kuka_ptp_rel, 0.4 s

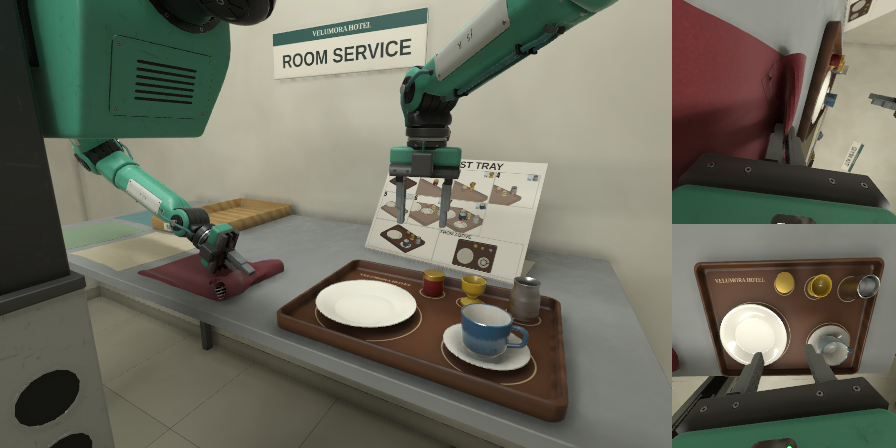R joints 63 91 -90 137 -110 72 -140, 329 -402 192, 0 0 -100, 16 -99 0, 60. L joints 39 41 -104 112 -138 5 79, 283 -24 26, 0 -89 -46, 1 -46 89, 5. Torso joints 788. Base. Camera -258 -571 335, 84 49 -25, 50 -86 0

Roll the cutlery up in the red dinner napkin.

L: PTP_REL {A1 -0.05, A2 0.08, A3 -0.14, A4 -0.09, A5 -0.04, A6 -0.67, A7 -0.15}
L: GRIP(6.0)
